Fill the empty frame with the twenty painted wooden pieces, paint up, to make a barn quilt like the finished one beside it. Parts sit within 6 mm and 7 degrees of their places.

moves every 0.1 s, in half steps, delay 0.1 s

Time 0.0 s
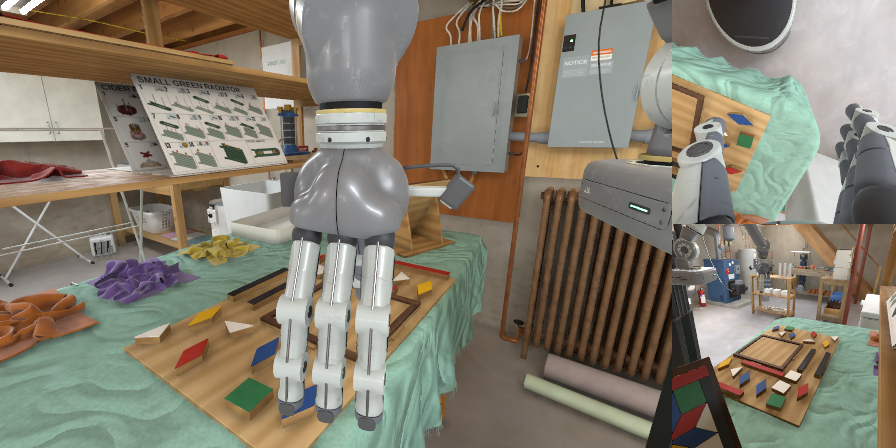C515 R501546324500600500477500403152t500408676i530590678m500590678r470590678e561403353

hold
Ri500503499r500503499
Ri500513494r500513494
Ri500520490r500520490
Ri500528482r500528482
Ri500522485r500522485
Ri500515489r500515489
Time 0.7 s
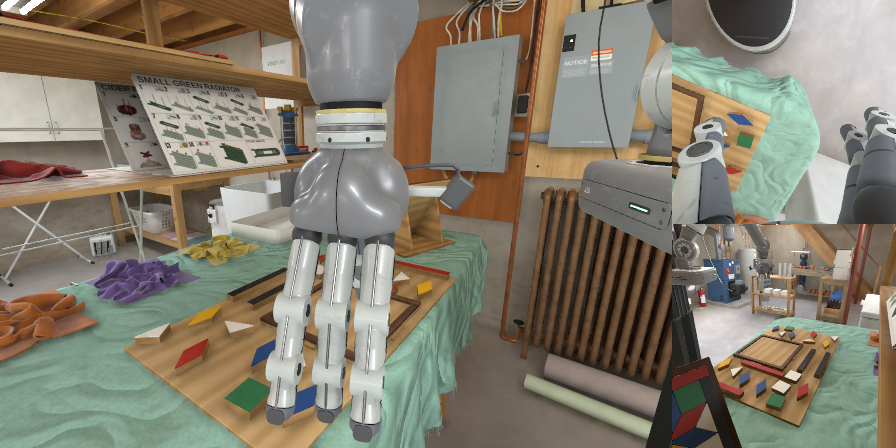C515 R501546324500600500477500403152t500407676i530614666m500590678r470614666e561403353

Ri500507494r500507494
hold
Ri500502498r500502498
B504500496
B515500487
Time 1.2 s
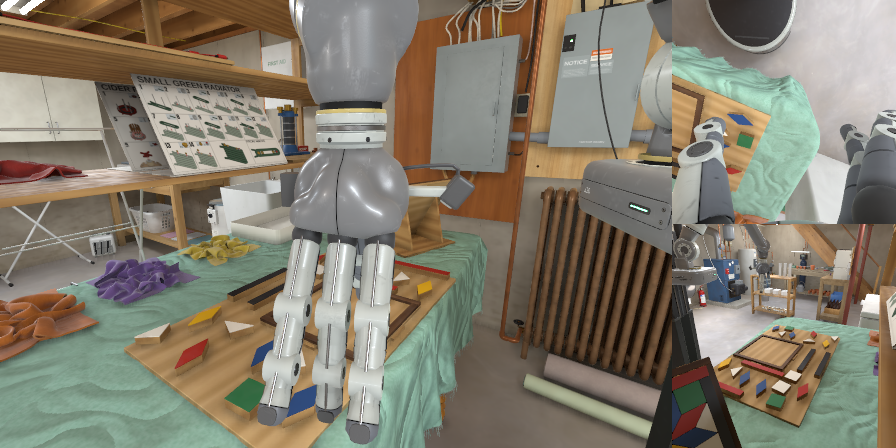C515 R501546324500600500476500403152t500407676i530622659m500590678r470622659e560403353

B529499476
B541499465
R494502505 B550498457
B556498452
B558497451
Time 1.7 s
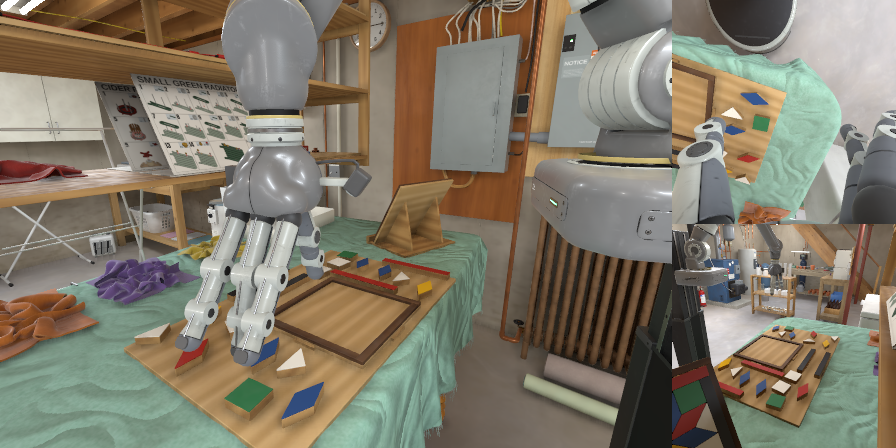C515 R479546346500600500465500406152t500407676i530623659m500590678r470623659e545403365

B556498452
B550498458
B541499466
B529499476
B515499487
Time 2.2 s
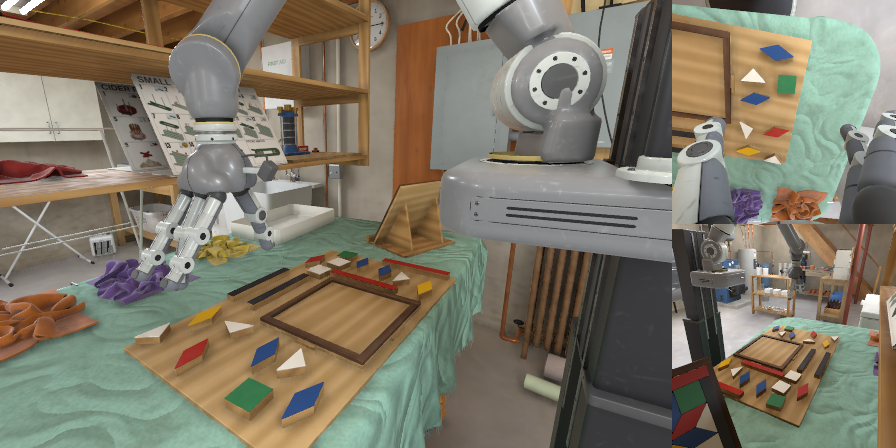C515 R453546379500600500450500413152t500407676i530623659m500590678r470623659e520403388

R504498495
hold
hold
hold
hold
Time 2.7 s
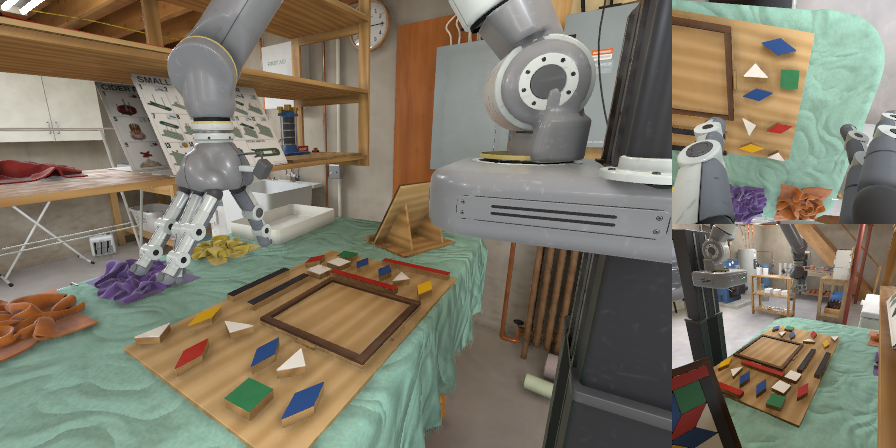C515 R452546381500600500449500414152t500407676i530623659m500590678r470623659e517403391

hold
R503498503t500501500i500502498m500499500r500502498 B500500500
R507496520500506500500t500509500m500491500
R513492542500516500500t500512500m500488500
R522486567500524500500t500511499i500502498m500489499r500502498
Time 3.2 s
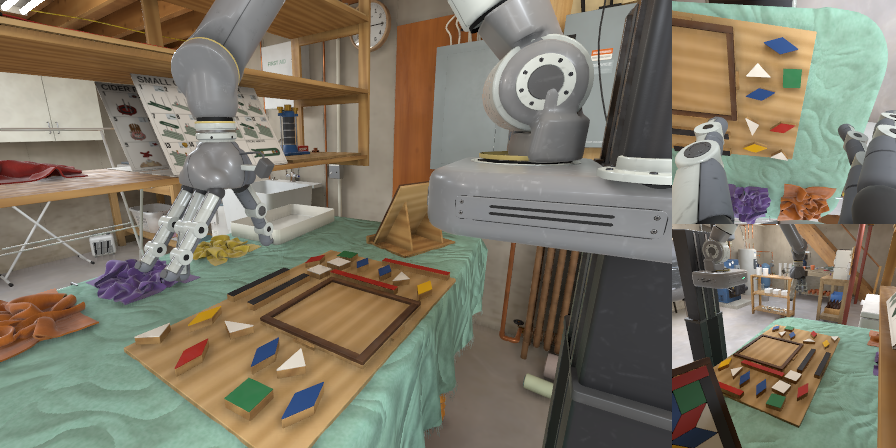C515 R453545384500600500446500416149t500412677i530622659m500585679r470622659e518403392

R531482588500528500500t500509499m500490499
R534480593500532500500t500507500m500489500
R533480595500532500500t500507500m500488500
R534482593500532500500t500507500m500488500
R534482593501532498500t500507500m500488500
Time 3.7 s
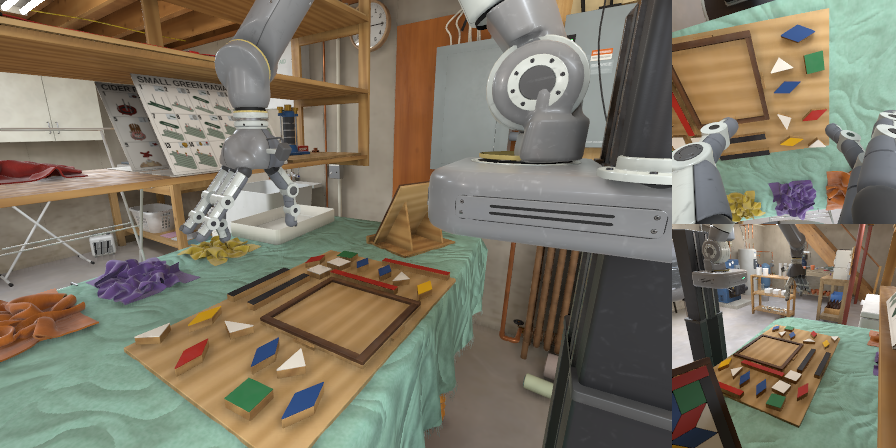C515 R461540408499600500424499434118t500426676i530622660m500567678r470622660e527399397

R532480593501532498500t500507499m500488500
R531480594500532500500t500508499m500488500
R532482593500532500500t500508500m500488500
R533480595501532498500t500509500m500488500
R533480595501532498500t500510500m500488500
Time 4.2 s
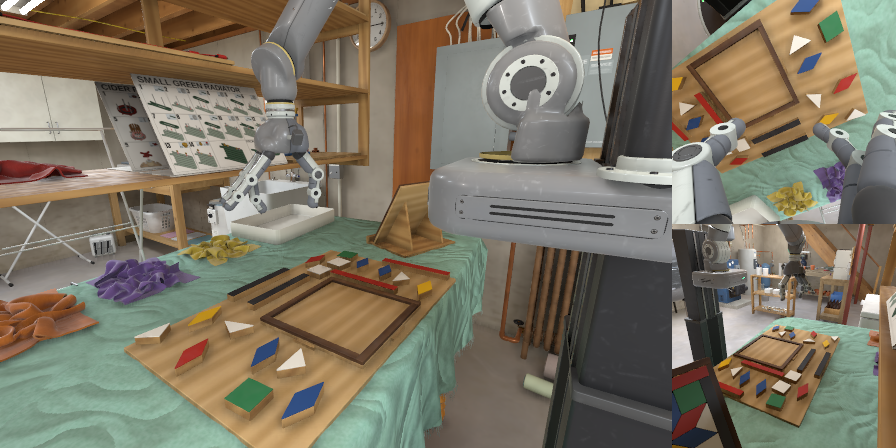C515 R471534437500600499407500464087t500437676i530622660m500547678r470622660e534397404

R532482593502532501500t500510500m500495500
R534482593502532501500t500510500m500495500
R534480593501532498500t500509500
R532482593501532498500t500511500
R531482594500532500500t500511500
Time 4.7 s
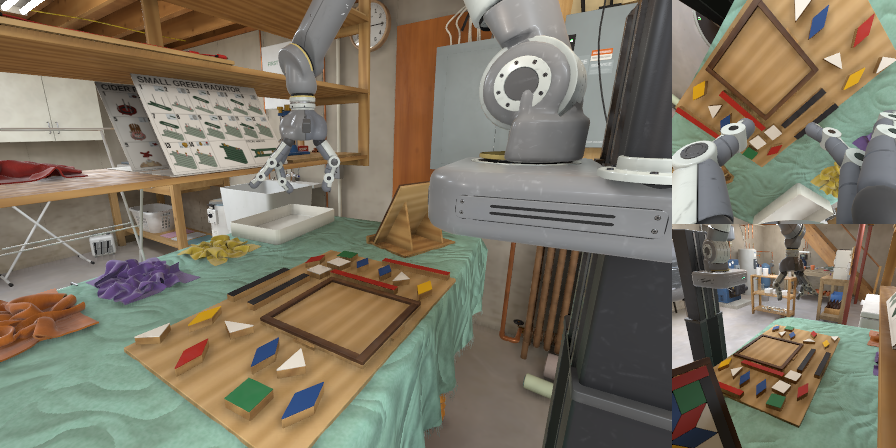C515 R480529463500600500400500495066t500450676i530622660m500539678r470622660e537398411

R534480593500532500500t500505499i500502498m500490498r500502498
R534480593502530501500t500502500i500503497m500499500r500503497
R532482593503530499500t500504499m500495499
R531482594501532498500t500503500i500505496m500504501r500505496
R532482593500532500500
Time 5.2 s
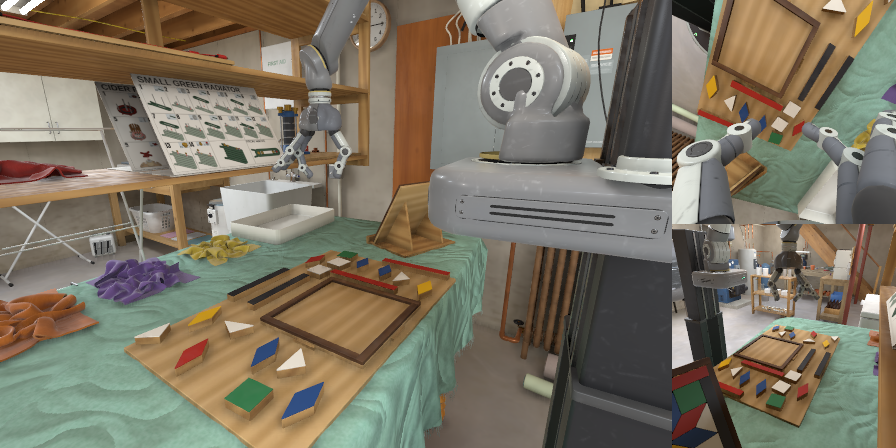C515 R489524490500600500403500526054t500458675i530622660m500535677r470622660e536402420

R534482593502532501500
R534480593502532501500i500501499r500501499
R532480593500532500500m500501500
R532482593500532500500
R533482595502532501500
